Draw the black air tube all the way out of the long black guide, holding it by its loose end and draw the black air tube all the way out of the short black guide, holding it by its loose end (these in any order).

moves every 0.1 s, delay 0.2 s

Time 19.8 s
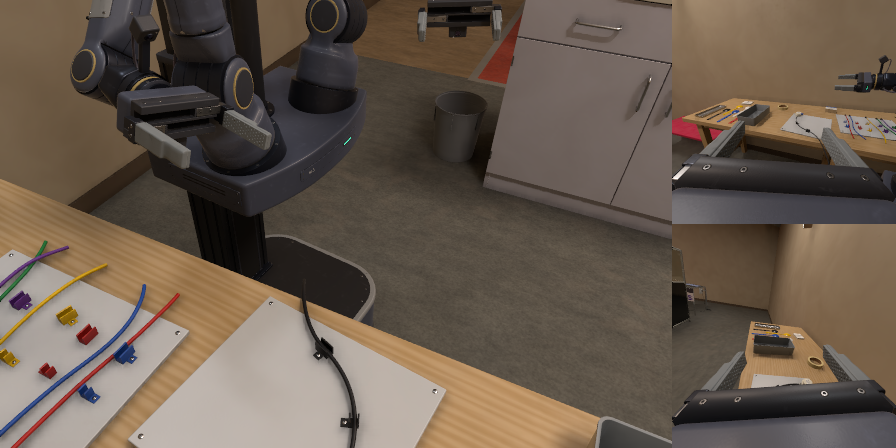C541 R476577375577507437441471425110e444516464 L555580468484507402402509516110e526522568

hold
Re495500502
Re488501505
R499499501e483502507 L499499501
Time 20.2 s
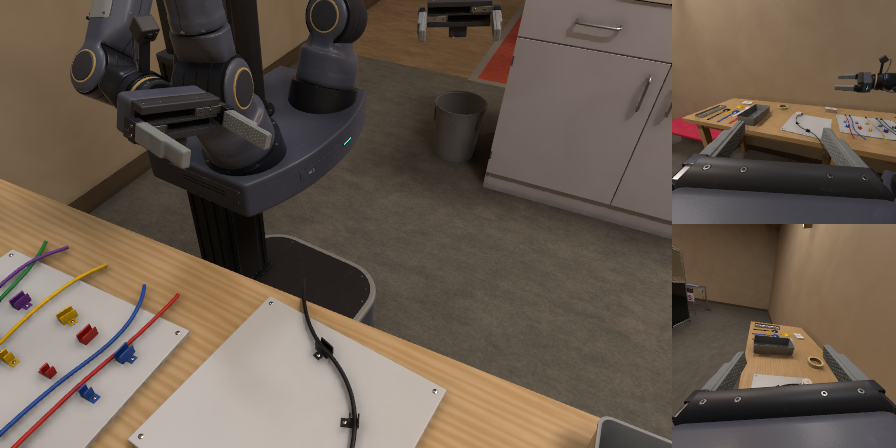C541 R476577375577507437441471425110e444516464 L555580468484507402402509516110e526522568

R499499501e481503507
Re481504507
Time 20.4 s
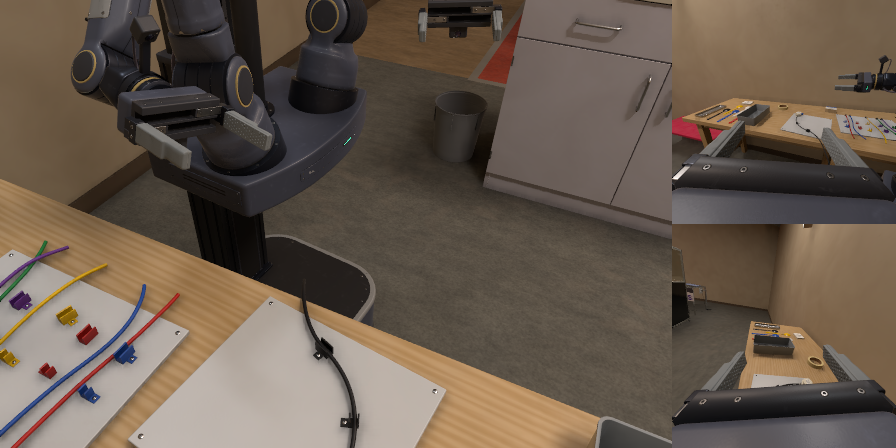C541 R476578375577507437441472425110e442517464 L555580468484507402402509516110e527522567

Re480504507
Re479505507
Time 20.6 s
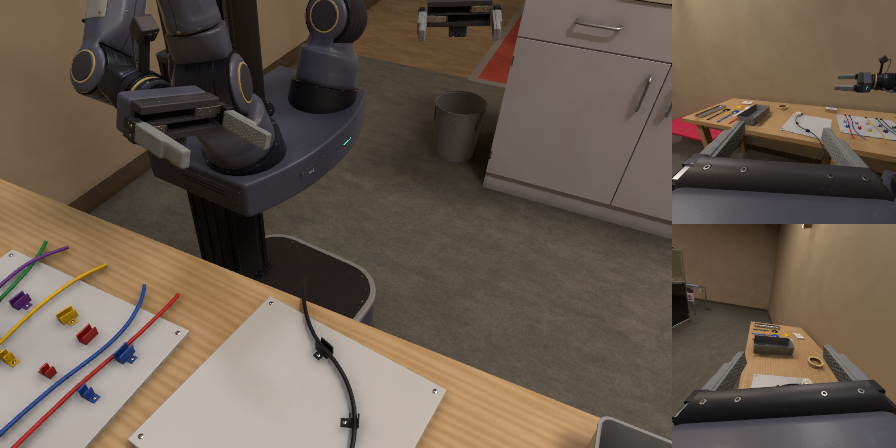C541 R475577375577507437441472425110e438517466 L555580468484507402402509516110e526522568

Re478506506
Re477507507
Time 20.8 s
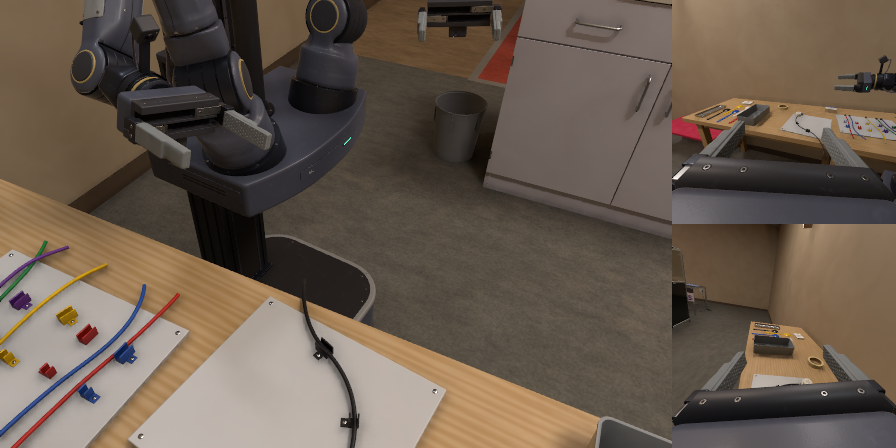C541 R476577375577507437441472425110e433518467 L555580468484507402402509516110e526522568

Re476508507
Re474510506
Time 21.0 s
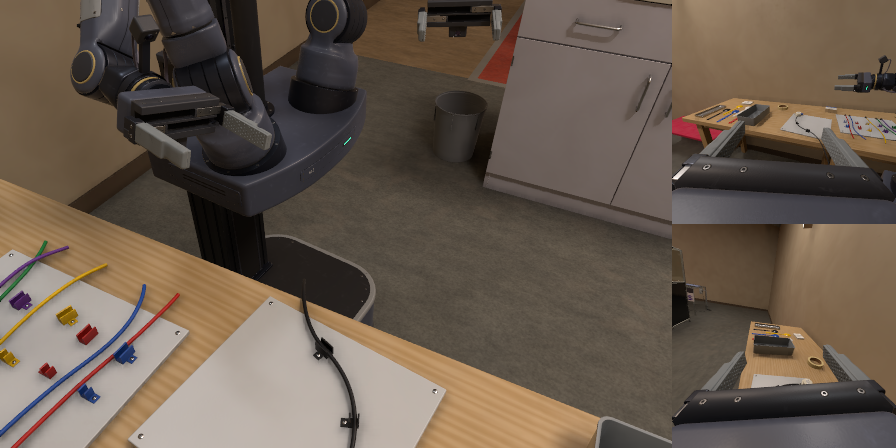C541 R475577375577507437441472425110e429520469 L555580468484507402402509516110e526522568

Re473511506
Re471513506
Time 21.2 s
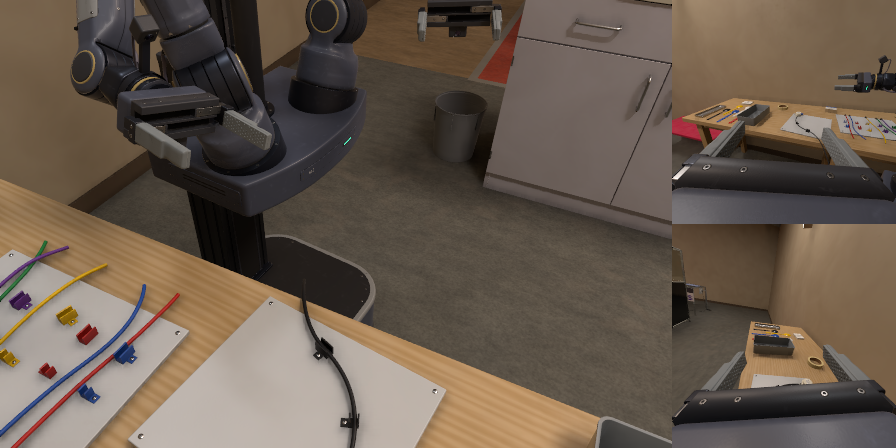C541 R475577375577507437441472425110e424521470 L555580468484507402402509516110e526522568

Re470516505
Re468518505
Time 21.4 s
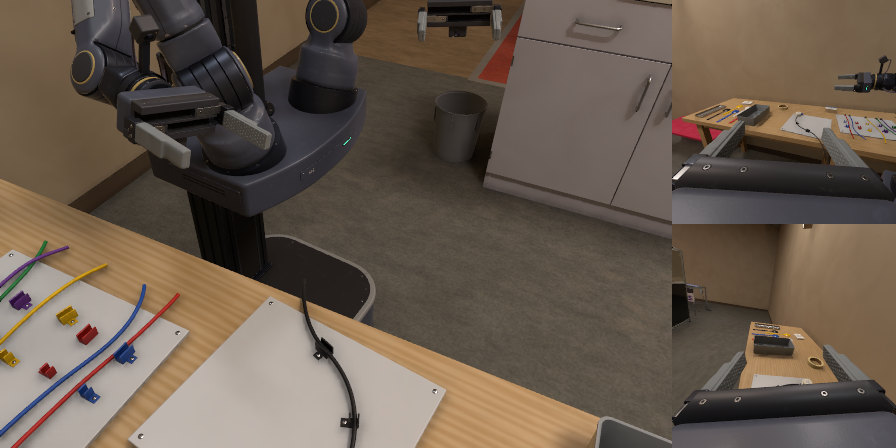C541 R475577375577507437441472425110e418524471 L555580468484507402402509516110e526522568

Re468520503
Re467523502
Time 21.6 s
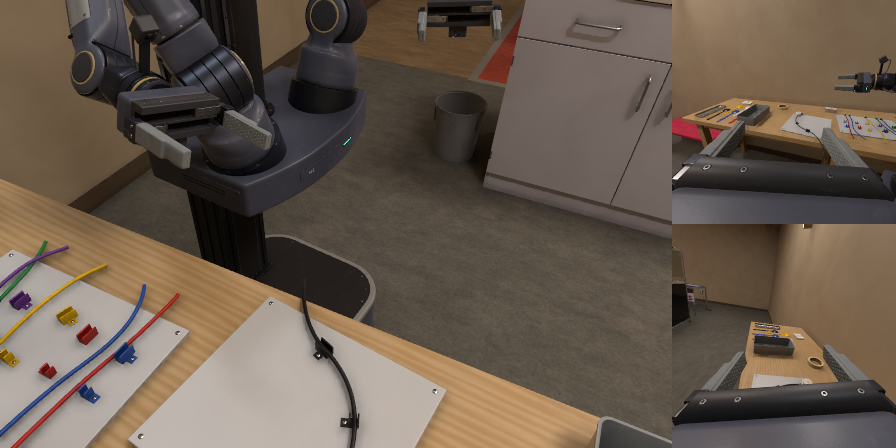C541 R475578375577507437441472425110e411527472 L555580468484507402402509516110e526522568

Re467526501
Re467528500
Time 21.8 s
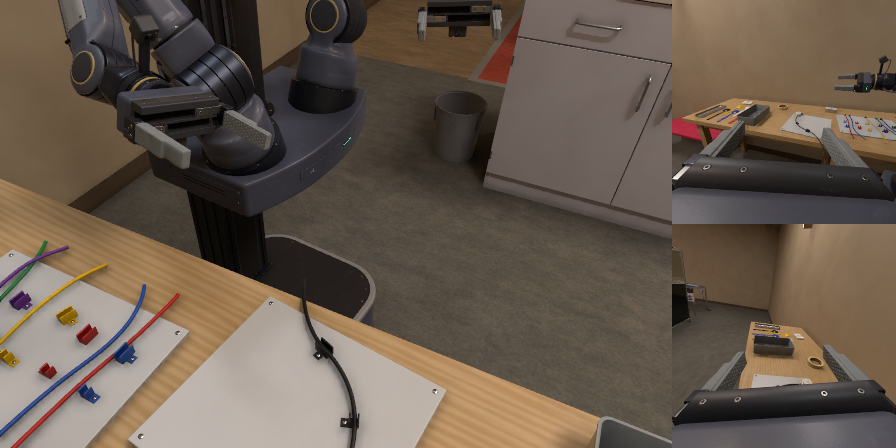C541 R475577375577507437441472425110e405531472 L555580468484507402402509516110e526522568

Re468530498
Re470531496
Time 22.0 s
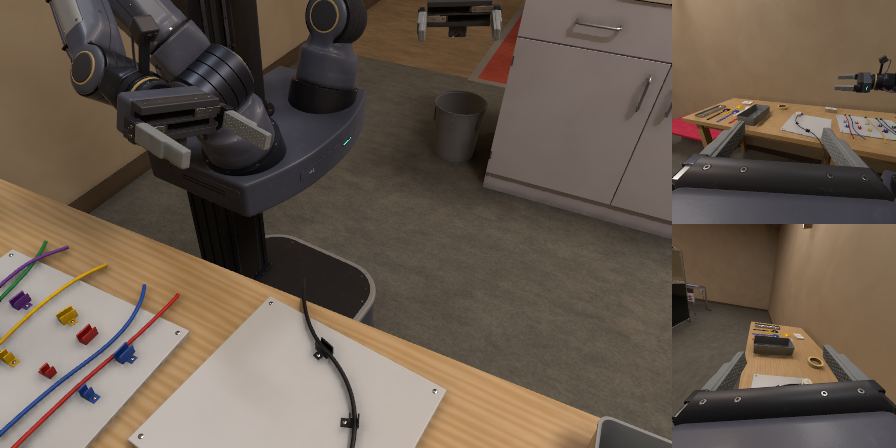C541 R475578375577507437441472425110e397536473 L555580468484507402402509516110e526522568

Re473532494 L500500500
Re476530494
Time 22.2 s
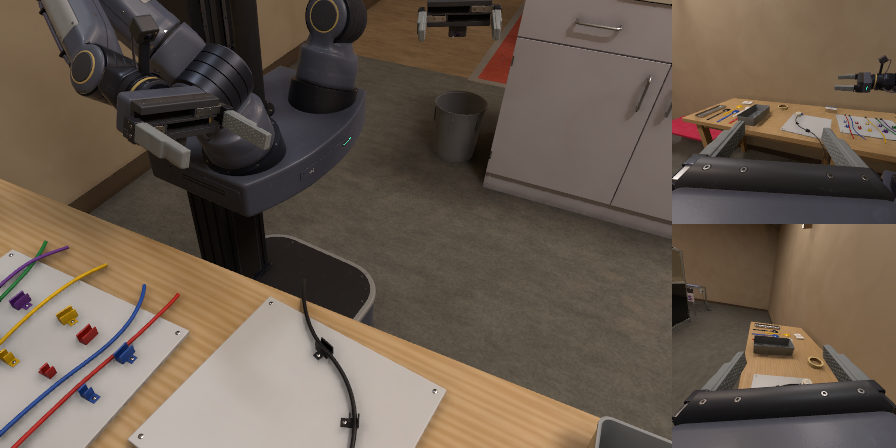C541 R475578375577507437441472425110e390543472 L555580468484507402402509516110e526522568

Re481527493
Re485523494
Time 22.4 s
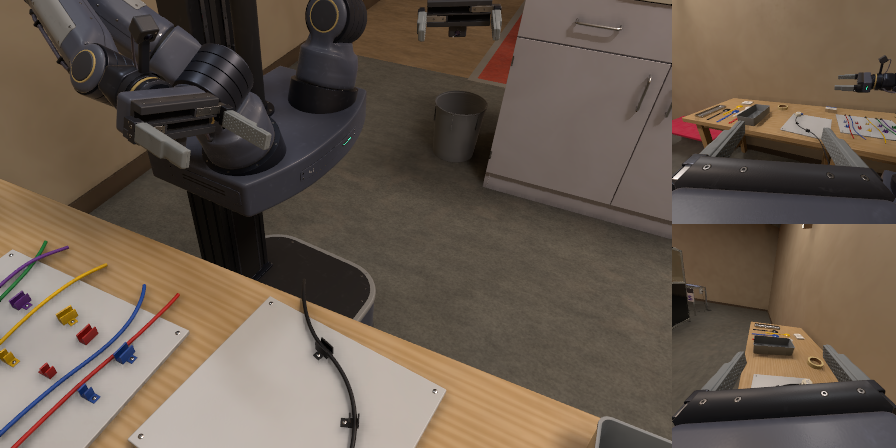C541 R475577375577507437441472425110e384550471 L555580468484507402402509516110e526522568

Re489519494
Re492515495
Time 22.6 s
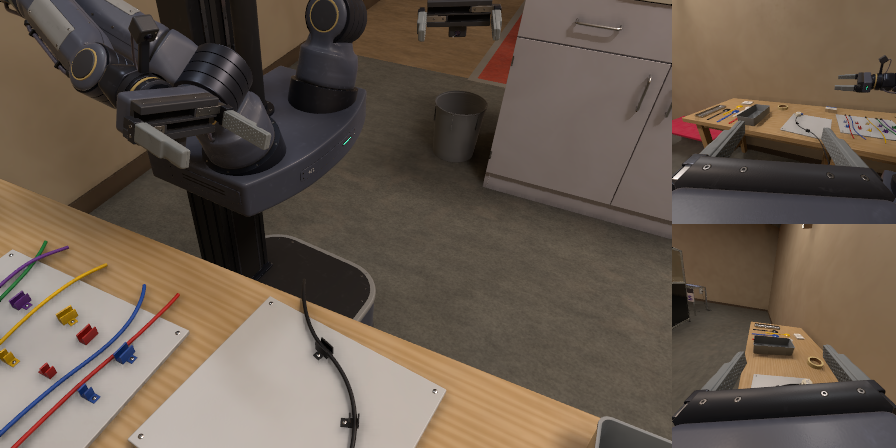C541 R475577375577507437441472425110e380556469 L555580468484507402402509516110e527522568

Re494512496
hold
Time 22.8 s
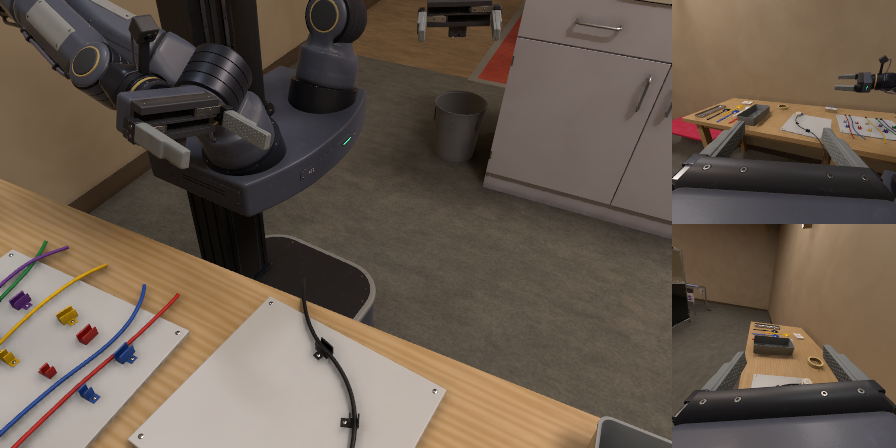C541 R475577375577507437441472425110e377561468 L555580468484507402402509516110e527522568

Re497507497
hold
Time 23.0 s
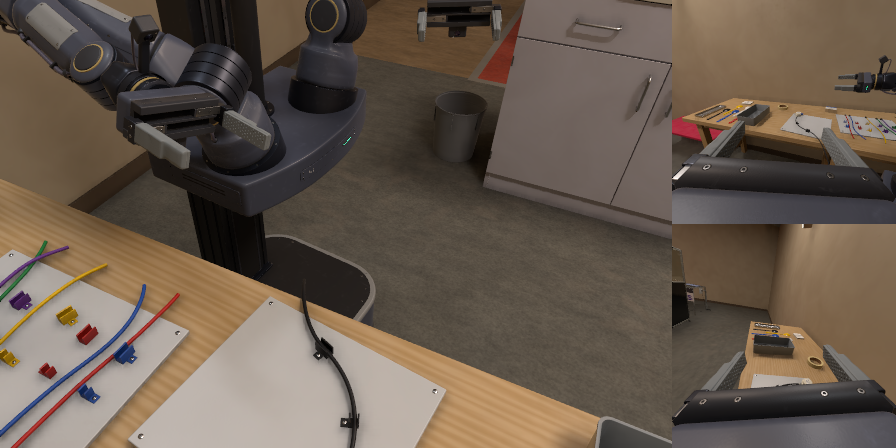C541 R475577375577507437441472425110e376563467 L555580468484507402402509516110e527522568

R501502501501501500460e498505498
R503509504504503501460e500499501
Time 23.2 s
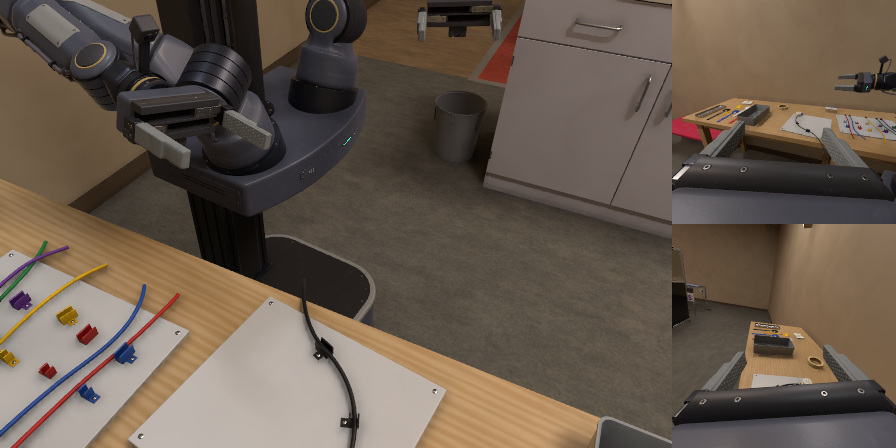C541 R475577375577507437441472425110e375565467 L555580468484507402402509516110e527522568

R505517507508505502460
R506524510513508503500e507485503
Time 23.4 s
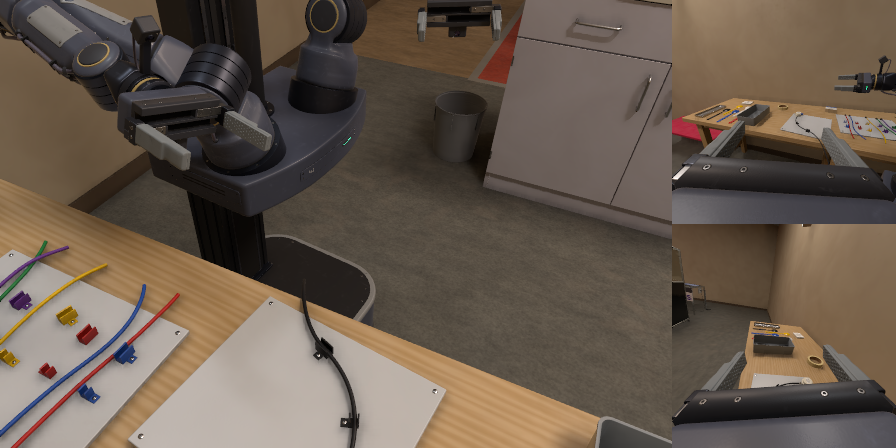C541 R476578375576508436440473425110e374566466 L555580468484507402402509516110e526522568

R507528511515509504460
R507530513516510504460
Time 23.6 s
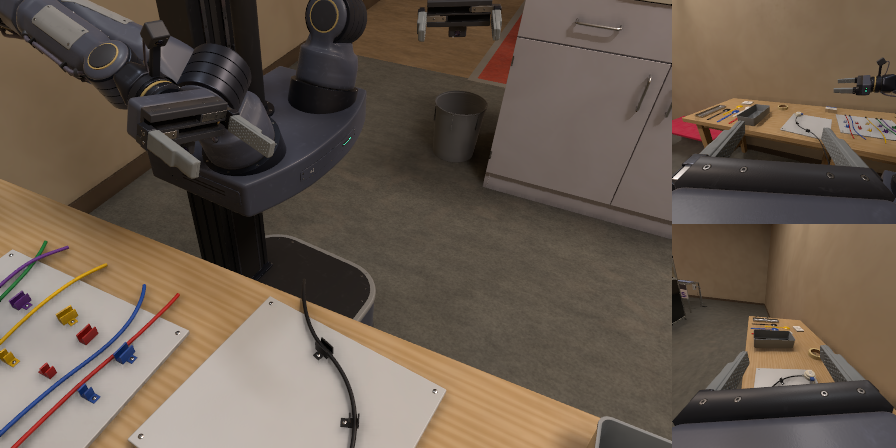C541 R477583377573514434437477426095e375565466 L555580468484507402402509516110e526522568

R507531513516510503463e514476493
R507531513516510503500e515476488
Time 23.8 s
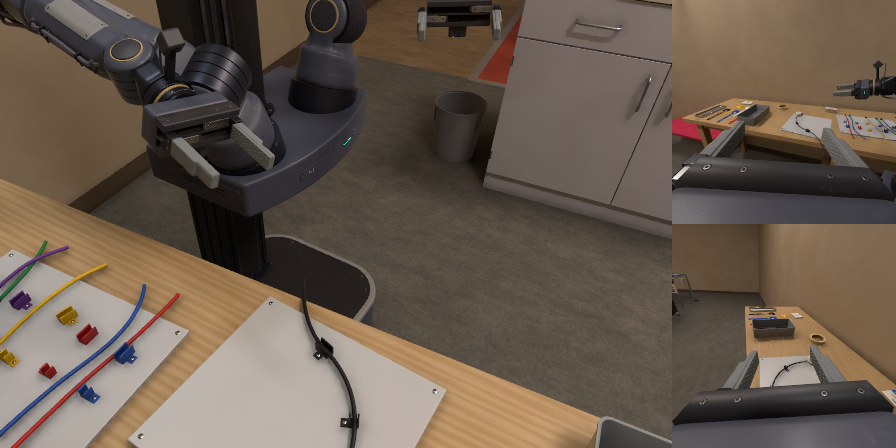C541 R478589379568524431433483428066e377561467 L555580468484507402402509516110e526522568

R508531513516510504500
R508531514516510504500
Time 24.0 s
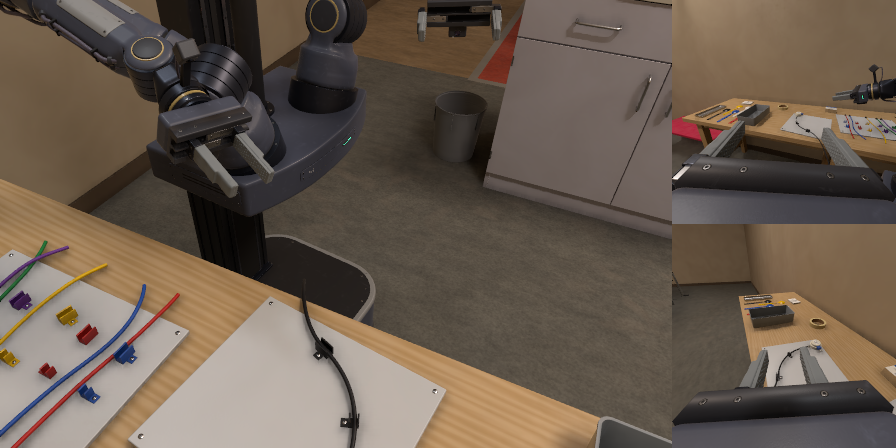C541 R480596382562533429427491432038e380556466 L555580468484507402402509516110e526522568

R508531514516510504500
R507531514516510504500
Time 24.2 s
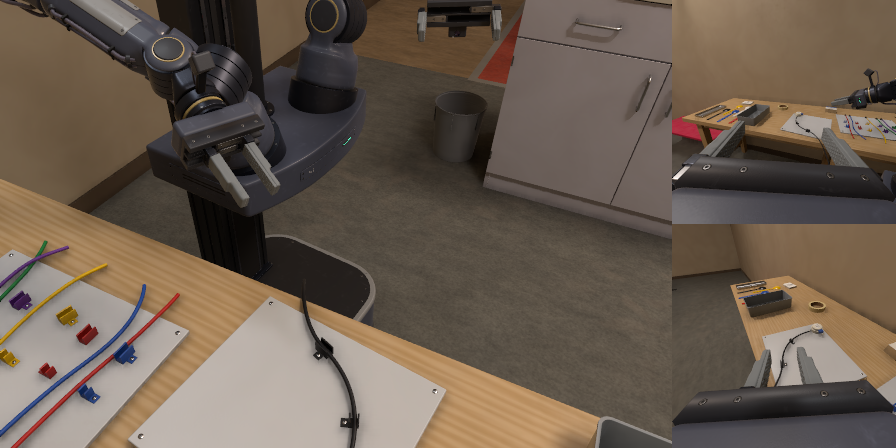C541 R481602385556543429423496437036e383551462 L555580468484507402402509516110e526522568

R507530514515510504500
R508530515516510503500
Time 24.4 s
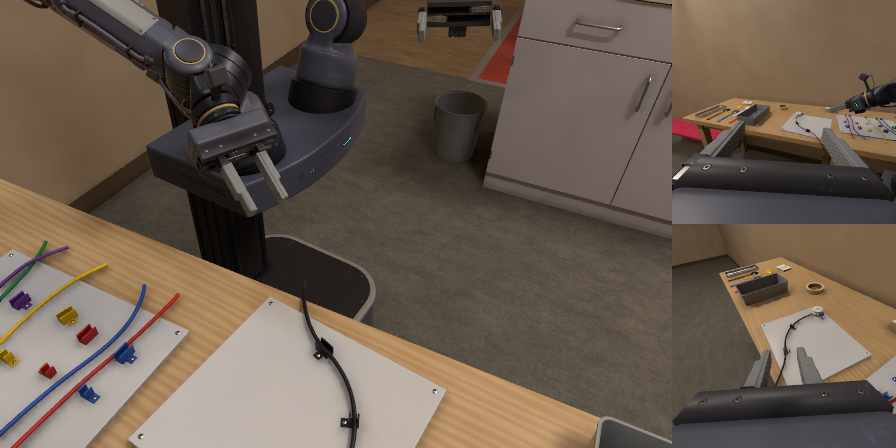C541 R483609388549553431418501443036e388545457 L555580468484507401402509516110e526522568

R507531515516510503500
R507530515516510504500
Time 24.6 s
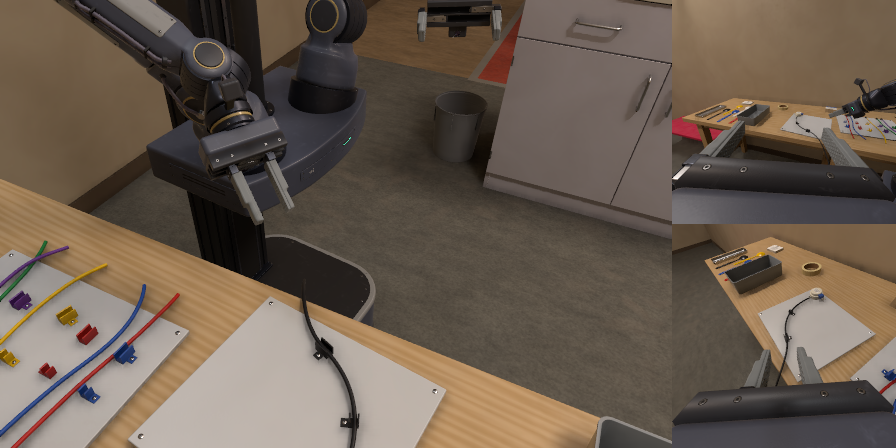C541 R484615391543562434414505449036e394539451 L555580468484507401402509516110e526522568

R507530516516510504500
R508530516516510503500
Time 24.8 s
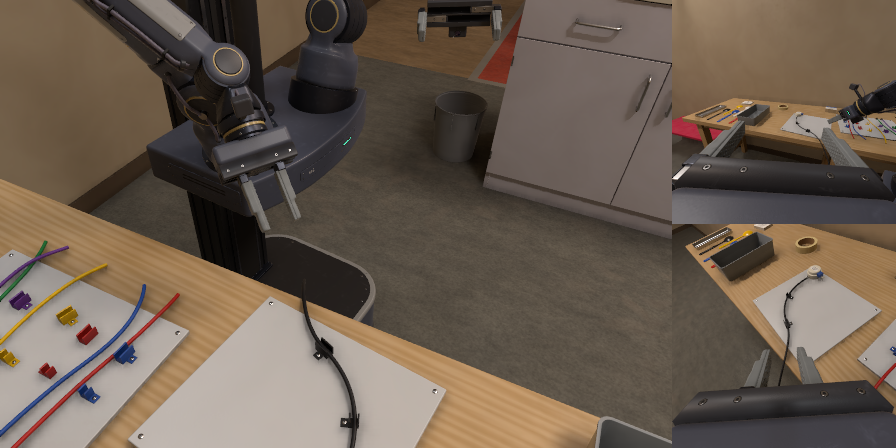C541 R486622394536570439410509457036e403533445 L555580468484507401402509516110e526522568

R507533516516510503500
R508538516515509503500
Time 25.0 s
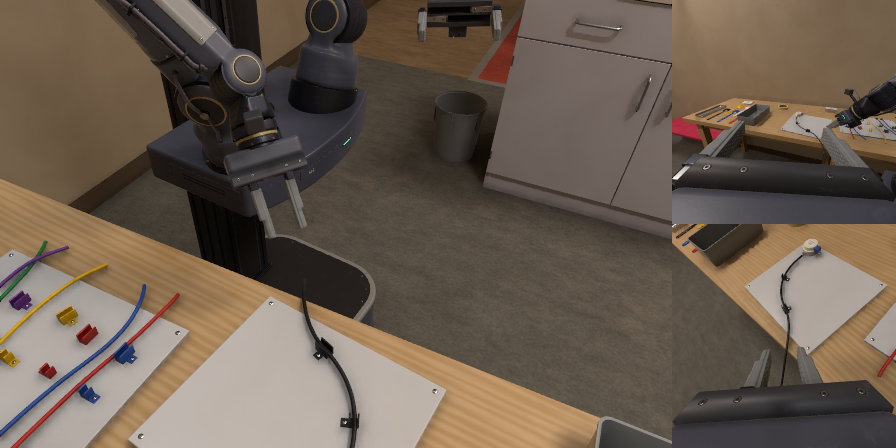C541 R487627396531576443408510463036e414528441 L555580468484507401402509516110e526522568

R508544516514509503500
R505545513511507503500e586502481
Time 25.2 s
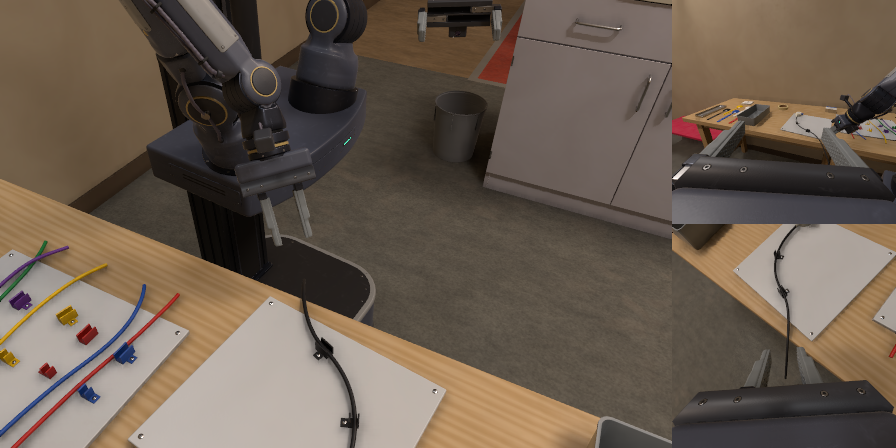C541 R489636400524585453404512473036e427523438 L555580468484507401402509516110e526522568

R502544511509505502500e568515469
R502543510508504501500e551525458
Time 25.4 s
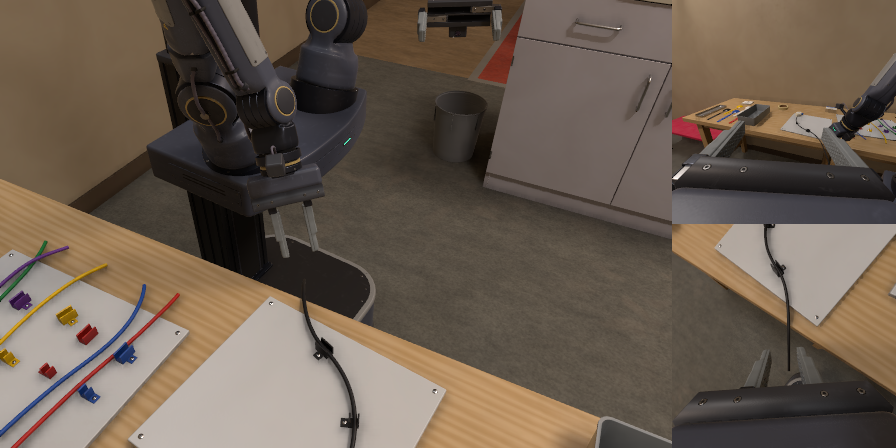C541 R491645403519589459403512480036e447520435 L555580468484507401402509516110e526522568

R503539508506503500500e532533450
R503533506504503500500e515534451
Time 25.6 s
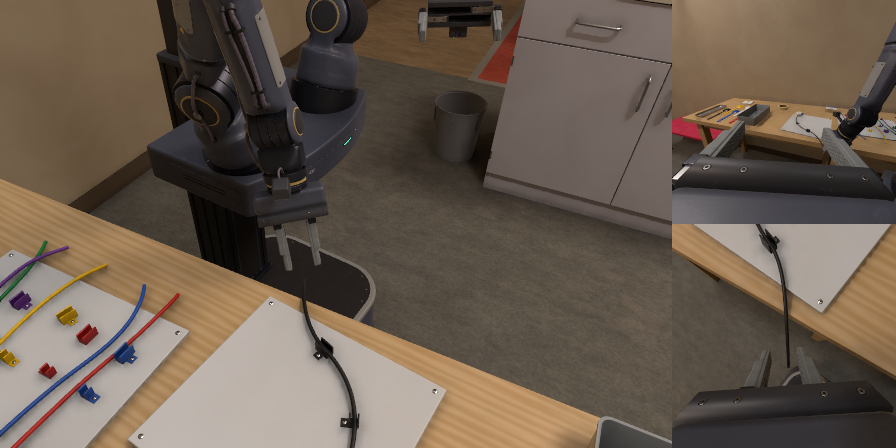C541 R492655406517592464402511484036e462523429 L555580468484507401402509516110e526522568

R501523505e505529462
R500513503501501500500e501518477
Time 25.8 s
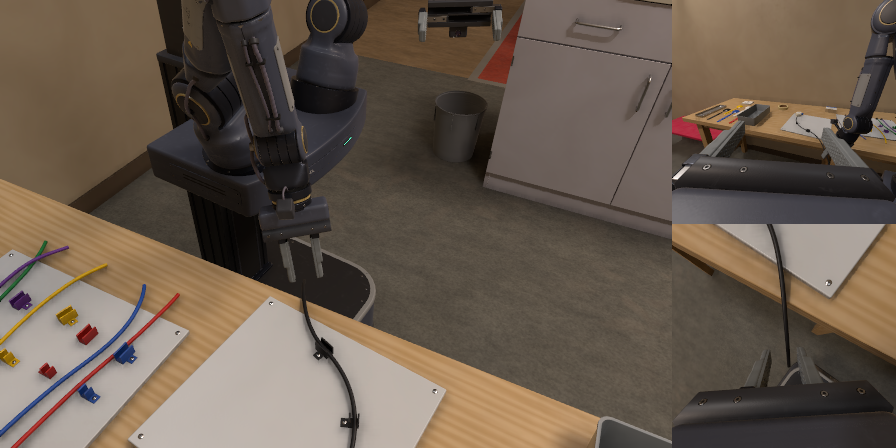C541 R492663407515593467402512486036e470530419 L555580468484507401402509516110e526522568

R500505501e500508490
Re500502498
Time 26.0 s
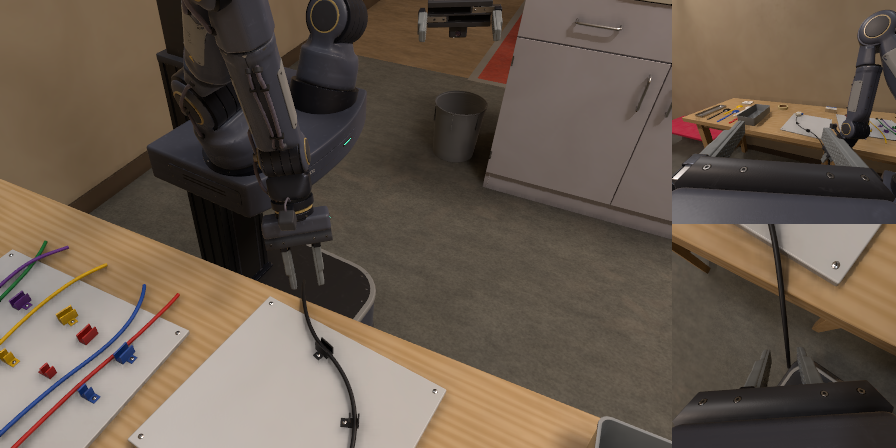C541 R493668408515594468401511488036e472537410 L555580468484507402402509516110e526522568

hold
hold
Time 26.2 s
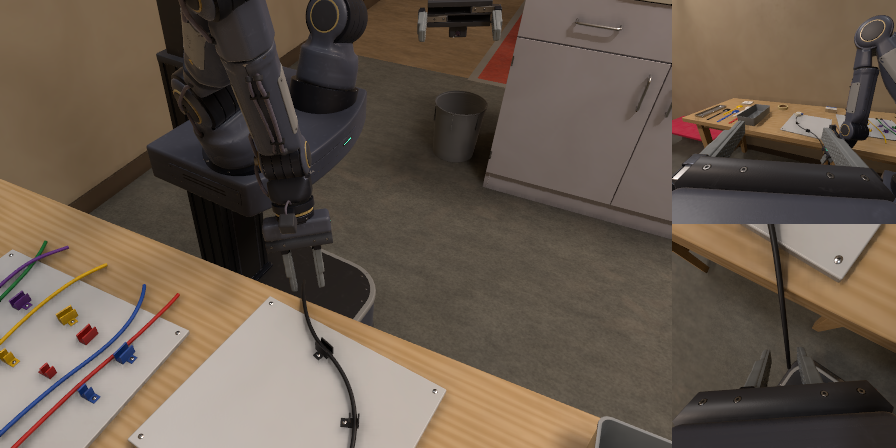C541 R493668408515594468401511488036e472539408 L555580468484507402402509516110e526522568

hold
hold
R499499501
R498499501
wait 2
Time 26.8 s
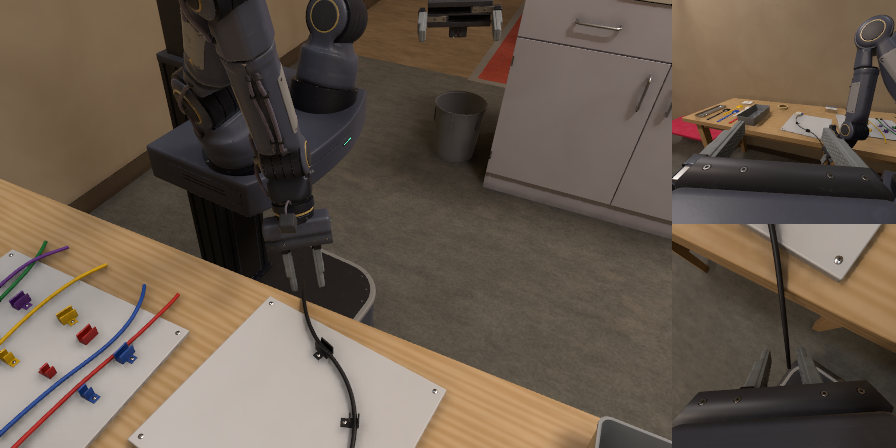C541 R493668408515594468401512488036e472538408 L555580468484507402402509516110e526522568

R500499500500500500464
hold
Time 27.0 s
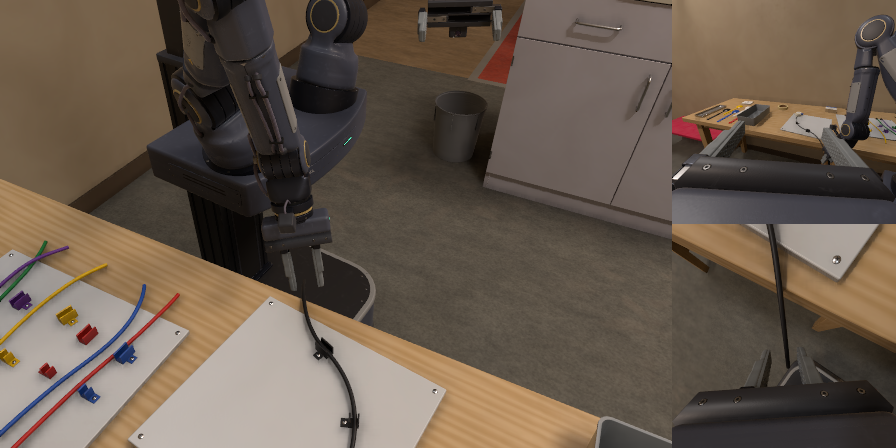C541 R492668408515594468401511488036e471538408 L555580468484507402402509516110e526522568

hold
hold
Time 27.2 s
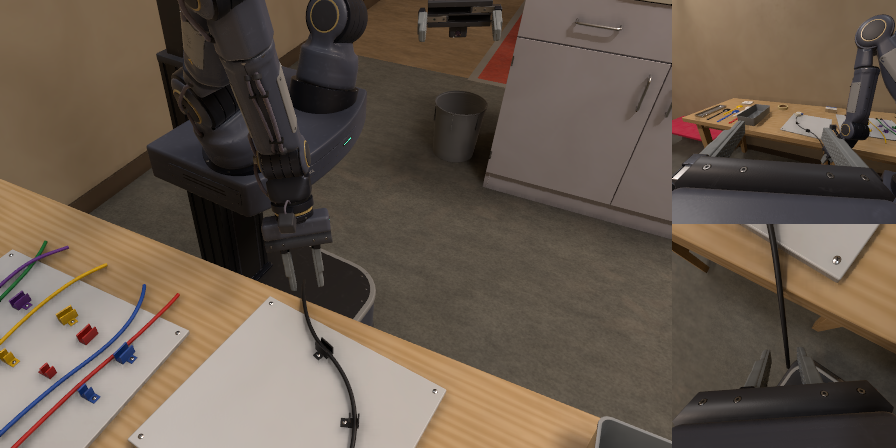C541 R493668408515594469401511488036e471538408 L555580468484507402402509516110e526522568

hold
hold
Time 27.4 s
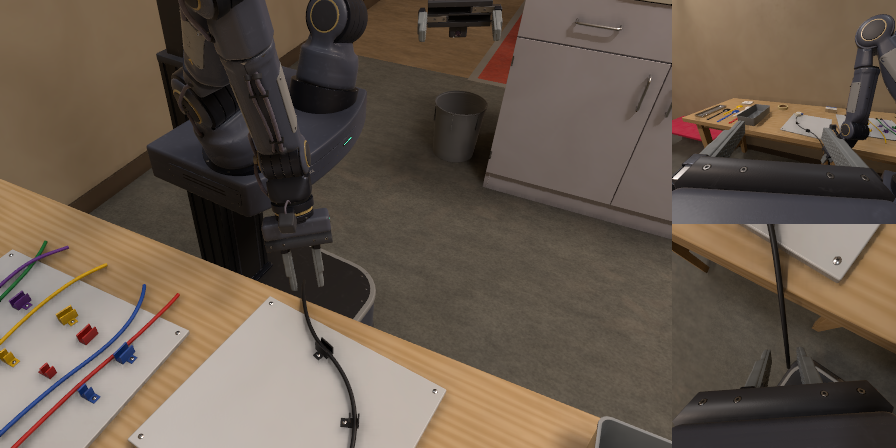C541 R493668408515594469401511488036e471538408 L555580468484507402402509516110e526522568

hold
hold
